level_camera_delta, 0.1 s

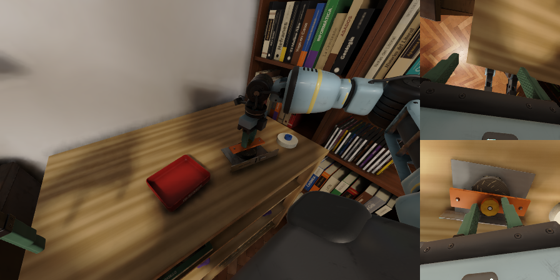R 148 379 453, -1 100 0, 69 1 73, 42. L -329 285 48, 0 100 0, 82 0 57, 110. Base. Head -35 40. Camera 444, 0 64 77, 100 0 0

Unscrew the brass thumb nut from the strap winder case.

R500500500500502500500 B500500500
